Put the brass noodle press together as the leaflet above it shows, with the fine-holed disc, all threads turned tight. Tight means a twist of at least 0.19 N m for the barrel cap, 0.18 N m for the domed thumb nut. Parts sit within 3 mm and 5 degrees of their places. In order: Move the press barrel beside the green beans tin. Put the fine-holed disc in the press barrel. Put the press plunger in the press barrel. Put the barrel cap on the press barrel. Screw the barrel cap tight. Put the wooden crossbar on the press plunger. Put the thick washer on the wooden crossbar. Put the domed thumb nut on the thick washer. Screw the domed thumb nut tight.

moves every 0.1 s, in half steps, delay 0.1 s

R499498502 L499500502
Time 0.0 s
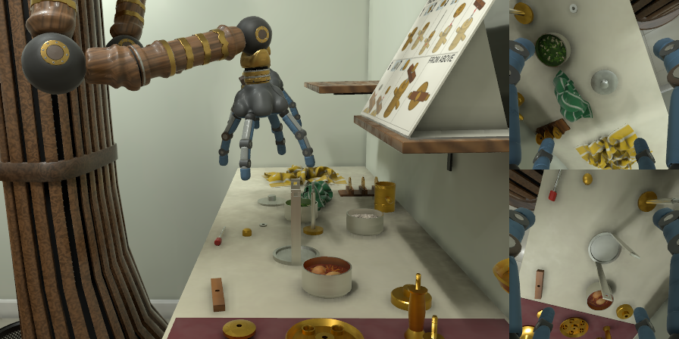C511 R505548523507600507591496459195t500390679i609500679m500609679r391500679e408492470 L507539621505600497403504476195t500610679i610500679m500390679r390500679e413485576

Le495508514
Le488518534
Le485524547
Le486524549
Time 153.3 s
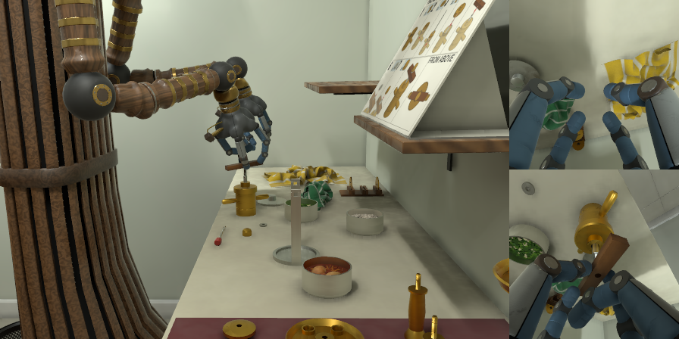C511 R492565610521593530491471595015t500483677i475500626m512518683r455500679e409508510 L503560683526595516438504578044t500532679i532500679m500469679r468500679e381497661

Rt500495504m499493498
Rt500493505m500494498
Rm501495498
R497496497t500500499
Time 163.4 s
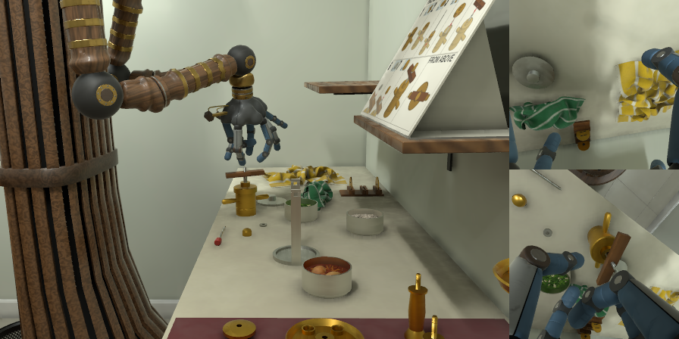C511 R491557591503598520526480594058t500468679i475500626m500545679r455500679e409508508 L503561670524596514433505574161t500592679i645500658m500412679r354500658e382498658

R480500377488502493500 L499492416493492504500t500493500m500512500
R480504375490502492500 L498490414495492503500t500492500m500512500
R480504377490502492500 L498488412495492503500t500492500m500512500
R480502375488502493500e463474400 L498486412495492505500t500492500m500512500
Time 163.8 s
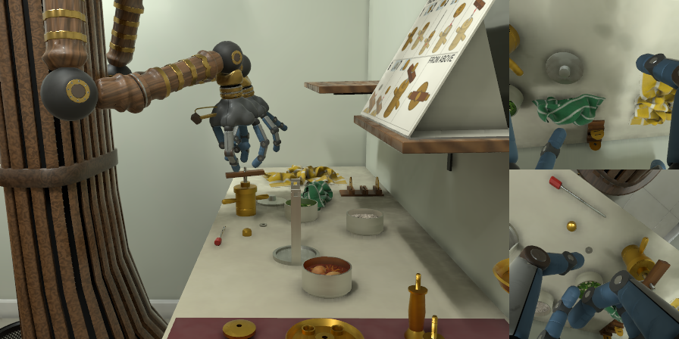C511 R487558563509599512526486596058t500468679i475500626m500545679r455500679e401505485 L502559651521597512428507570138t500583679i645500658m500425679r354500658e385500655

R480504375488502493500e463468400 L498488414496492507500t500492500m500512500
R482504376490502492500e457462406 L500490413498492507500t500492500m500512500
R482504376490502492500e452456413 L501494415498492507500t500492500m500512500
R480504377488502493500e450452418 L501498415498490509500t500490500m500512500
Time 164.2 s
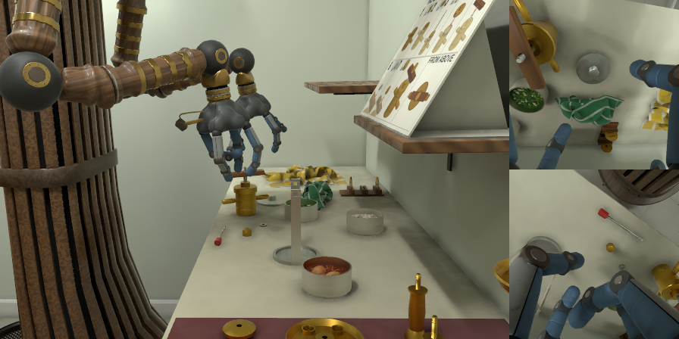C511 R484558536515599504527492596058t500468679i475500626m500545679r455500679e392496464 L502557631516598511424505565114t500573679i646500658m500439679r354500658e393504650

R480504377488502493500e447448423 L500502419498490509500t500488500m500512500
R480504377490502492500e446444427 L501506423498492509500t500488500m500512496
R480502377490502492500 L501510425496492507500t500488500m500512491
R481502379488502493500 L502518429496492507500t500488500m500511489
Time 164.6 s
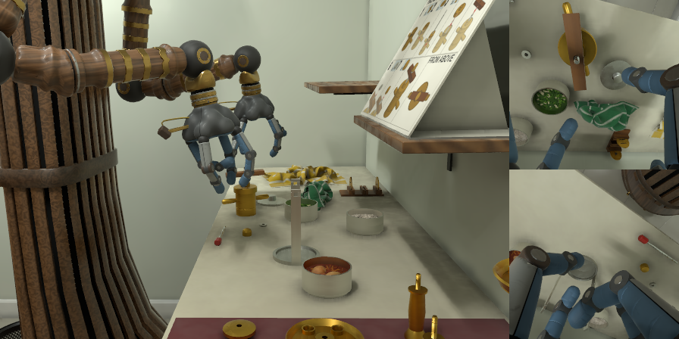C511 R480559508521598496528498596058t500468679i475500626m500545679r455500679e379484448 L503558614509599511419501559085t500559679i646500658m500454677r354500658e403506645

R482502385488502493500 L501524434497492505500t500488499m500511488
R483502397490502492500e454446458 L500528438497492505500t500487493m500512492
R485500417492500494500e464454466 L502534444495490503500t500488489m500511495
R490498445495500495500e476470479 L503540448492490502500t500490487m500503498
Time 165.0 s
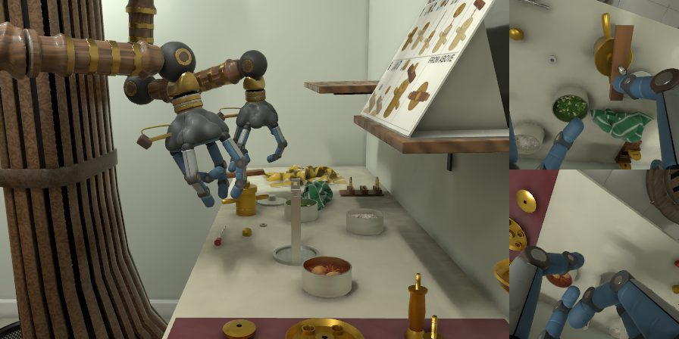C511 R477560483526596488529504596058t500468679i475500626m500545679r455500679e369473439 L503564599504599510415498553054t500543675i646500658m500469664r354500658e410508640

R494498469495502497500e485484491 L500546452492492502500t500489490m500504499
R497498488 L501550458492492500500t500490495
L501554463494492500500t500492498
L500556469494492500500t500496500m501500500
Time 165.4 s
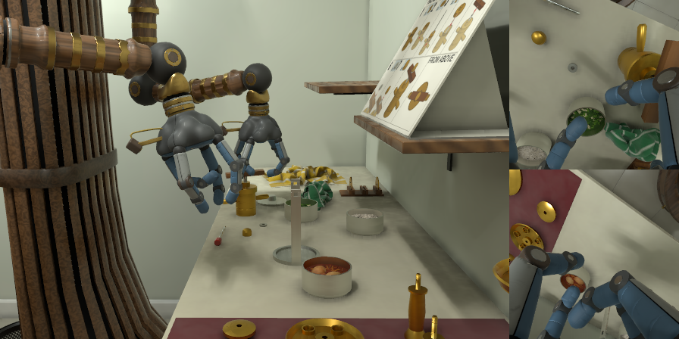C511 R476560476527595486529506595058t500468679i475500626m500545679r455500679e367470438 L503575588502600506412499547036t500529663i646500658m500474663r354500658e413508637

L499558471492492500500t500503501i499500501m500506496r501500501
L498558478492492500500t500508502i500500499m500500501r500500499
L499556482494492502500t500501499m500500501
L498552486496494501500t500494497m500501500r500500499
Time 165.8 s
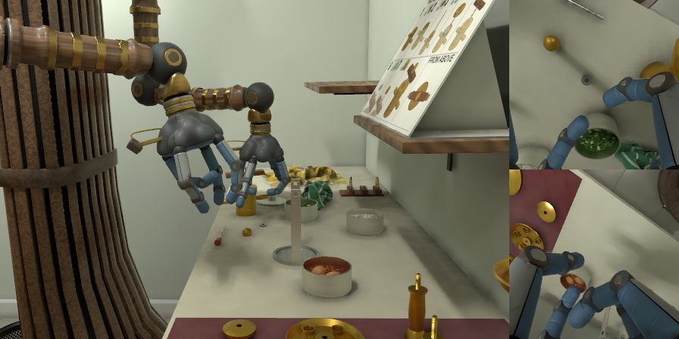C511 R476560476527595485530506595058t500468679i475500626m500545679r455500679e367471438 L504588581501600502409500541037t500532665i644500659m500476662r356500659e416508635

L498544492498496501500t500485492i500499500m500512492r501500500
L498534494t500496500i505500496m500499501r496500496
L497526497498500499500t500501502r495500496
L498516501498500499500i505500496r495500496
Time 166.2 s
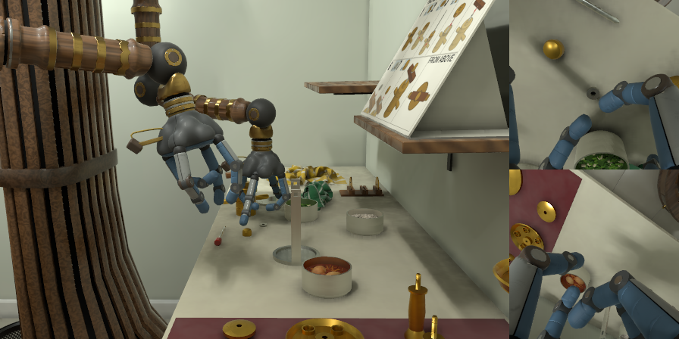C511 R476560476527595485530506595058t500468679i475500626m500545679r455500679e367471438 L504597579500600501408499538023t500522661i642500661m500480660r361500664e418508634

L497508503i504500497r495500496
Li502500498m500499500r496500496
hold
Lr497500497
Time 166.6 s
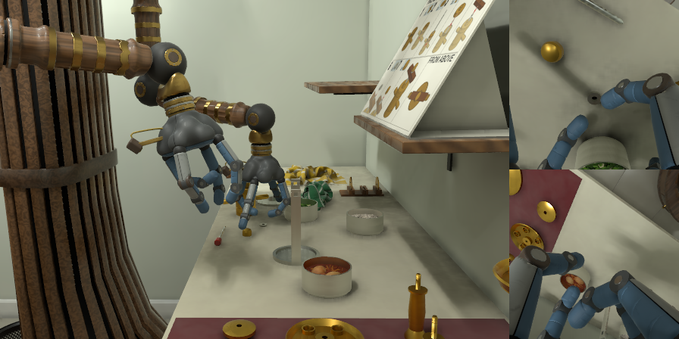C511 R476560476527595485530506595058t500468679i475500626m500545679r455500679e367471438 L503599579500600500408500538031t500526663i645500659m500475663r357500660e417508634

Li502500498r495500496
Li503500497
Lr497500497
R497498505
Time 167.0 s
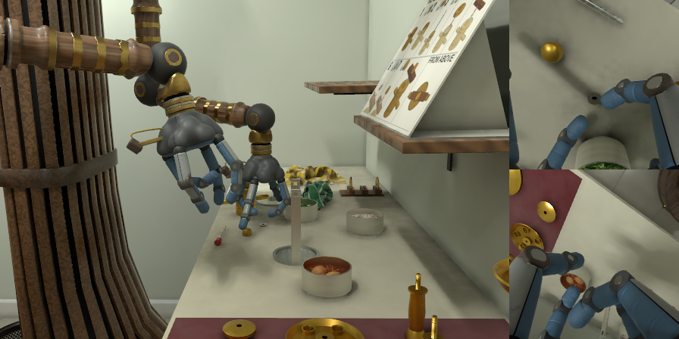C511 R476560476527595485530506595058t500468679i475500626m500545679r455500679e367471438 L503599579500600500408500538031t500526663i644500660m500475663r354500657e417508634

L499498504
R499498504
hold
hold
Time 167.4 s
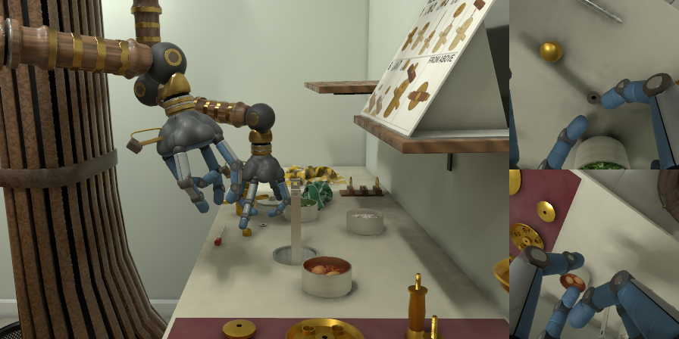C511 R476560477527595485530506595058t500468679i475500626m500545679r455500679e368471438 L503599579500600500408500538031t500526663i644500660m500475663r354500657e417508634

L499506502
L499514502
L499522502
L498526501
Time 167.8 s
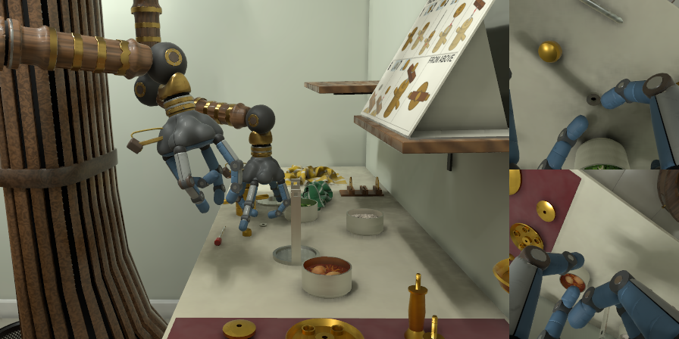C511 R476560477527595485530506595058t500468679i475500626m500545679r455500679e368471438 L503601579500600500408500538031t500526663i644500660m500475663r354500657e418508634

L500524500
L499518502
L499510502
L499506502
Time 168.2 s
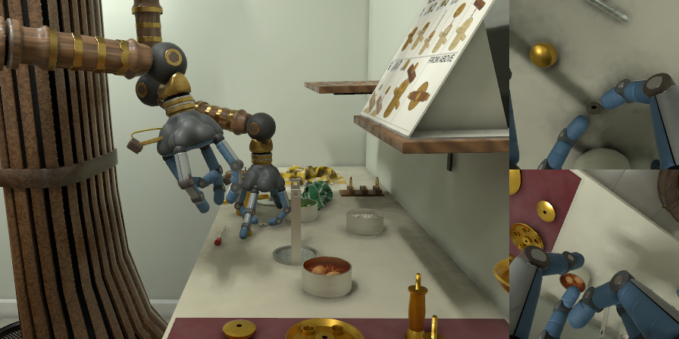C511 R476560477527595485530506595058t500468679i475500626m500545679r455500679e368471438 L503606579500600500408500538031t500526663i644500660m500475663r354500657e419508633

hold
hold
Lt500497500i502500498m500503500
Lt500495500m500505500
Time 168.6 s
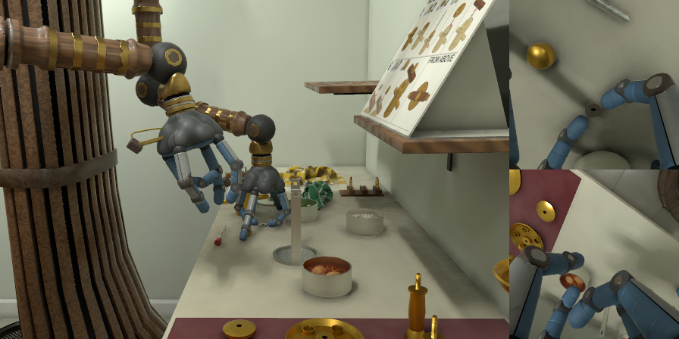C511 R476560477527595485530506595058t500468679i475500626m500545679r455500679e368471438 L504607579500600500408500538030t500525663i643500660m500475663r354500657e419508633

hold
Lt500495500i503500497m500505500
Lt500495500m500505500
Lt500499499m500502499r501500501
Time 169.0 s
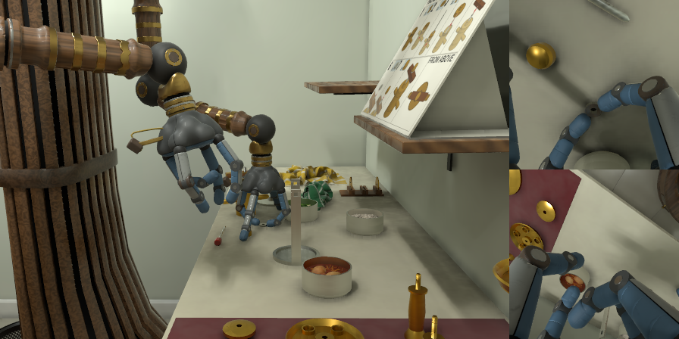C511 R476560477527595485530506595058t500468679i475500626m500545679r455500679e368471438 L504607579500600500408500538018t500518663i642500661m500481663r354500657e419508633

Lt500497498i501500499m500505497r504500504
Li499500501r507500506
Li497500502r508500506
Li497500502
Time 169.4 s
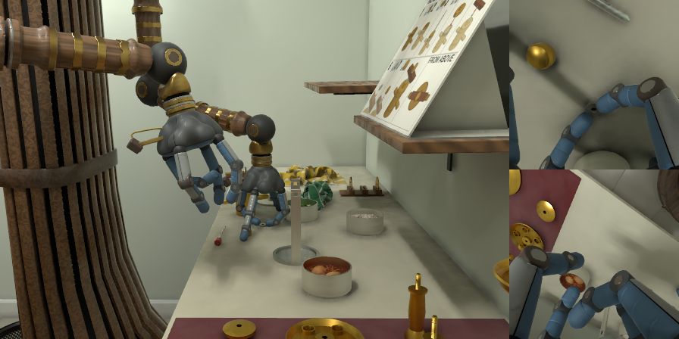C511 R476560477527595485530506595058t500468679i475500626m500545679r455500679e368471438 L504607579500600500408500538015t500518662i640500663m500483662r360500663e419508633

Li497500502r507500505
Li494500504r507500505
Li493500505
Li493500505r507500505
